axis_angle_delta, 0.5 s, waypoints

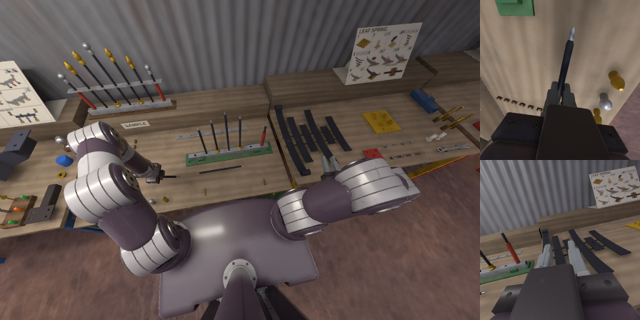R 293 -494 235, 99 -15 0, -15 -99 1, 32. L 432 345 93, 27 11 -96, -96 16 -25, 11. Base. Camera 5 -13 907, 48 -9 -87, -19 -98 0

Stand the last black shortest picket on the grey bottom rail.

right position: 0.0 -0.1 0.0
left position: 5.9 -7.5 5.7; rotation: 0.04 -1.00 -0.02 27.3; gripper: 0.0
base: 0.0 0.0 0.0
